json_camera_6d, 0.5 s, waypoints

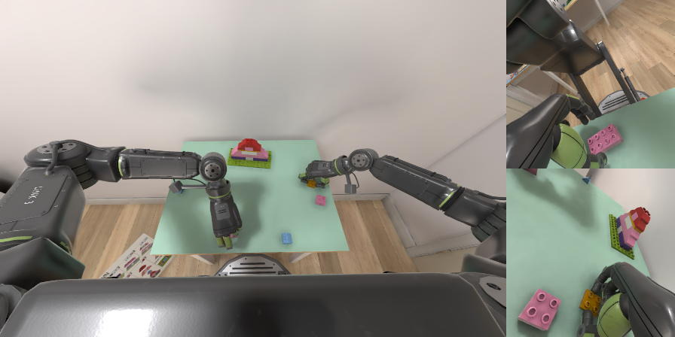R 234 65 687, 2 57 82, -93 -30 22, 16, tips 17 25 107, 17 67 108, 6 45 63, -10 43 56, -22 42 51. L -89 194 524, 0 58 81, -25 -79 56, 54, tips 15 -12 124, 24 -81 125, 6 -81 125, -10 -40 66, -22 -39 59. Base. Head -1 55. Camera 1346, 0 -57 -82
{"right": {"position": [0.234, 0.065, 0.687], "rotation": [-0.371, 0.764, -0.527, -0.929, -0.296, 0.224], "gripper": 0.016, "thumb": [0.017, 0.025, 0.107], "index": [0.017, 0.067, 0.108], "middle": [0.006, 0.045, 0.063], "ring": [-0.010, 0.043, 0.056], "little": [-0.022, 0.042, 0.051]}, "left": {"position": [-0.089, 0.194, 0.524], "rotation": [-0.968, 0.205, -0.145, -0.251, -0.789, 0.561], "gripper": 0.054, "thumb": [0.015, -0.012, 0.124], "index": [0.024, -0.081, 0.125], "middle": [0.006, -0.081, 0.125], "ring": [-0.010, -0.040, 0.066], "little": [-0.022, -0.039, 0.059]}, "base": [0.000, 0.000, 0.000], "head": [-0.016, 0.960]}

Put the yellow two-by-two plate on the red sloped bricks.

{"right": {"position": [0.234, 0.062, 0.682], "rotation": [-0.370, 0.764, -0.528, -0.929, -0.296, 0.223], "gripper": 0.001, "thumb": [0.017, 0.029, 0.105], "index": [0.018, 0.061, 0.106], "middle": [0.006, 0.045, 0.063], "ring": [-0.010, 0.043, 0.055], "little": [-0.022, 0.042, 0.051]}, "left": {"position": [-0.088, 0.193, 0.525], "rotation": [-0.967, 0.208, -0.144, -0.254, -0.789, 0.559], "gripper": 0.054, "thumb": [0.015, -0.012, 0.124], "index": [0.024, -0.082, 0.125], "middle": [0.006, -0.081, 0.125], "ring": [-0.010, -0.040, 0.066], "little": [-0.021, -0.039, 0.058]}, "base": [0.000, 0.000, 0.000], "head": [-0.019, 0.958]}
